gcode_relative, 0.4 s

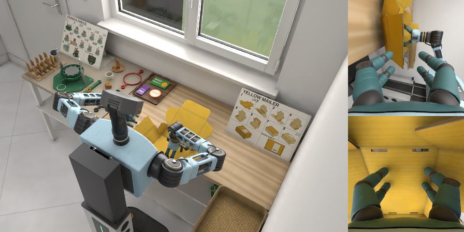R 411 -45 17, 0 0 -100, -100 2 0, 71, tips 18 -43 131, 19 44 131, -19 44 131, -19 -44 131. L 404 240 136, -2 -97 -26, -1 -26 97, 50, tips 18 33 131, 19 -33 131, -19 -33 131, -19 33 131. Base. Camera -531 -607 1492, 59 36 -72, 55 -84 3

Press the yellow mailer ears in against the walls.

T1 G91 G1 X0.0 Y0.0 Z0.0 A0.0 B0.0 C0.0 S68.9
T1 M100 (index) 0.0 -1.0 -0.1
T2 G91 G1 X20.2 Y-11.7 Z15.3 A11.0 B2.8 C-4.2 S37.0
T2 M100 (thumb) 0.0 -7.0 0.0
T2 M100 (index) 0.0 8.3 0.0
T2 M100 (middle) 0.0 7.9 0.0
T2 M100 (ring) 0.0 -5.9 -0.1
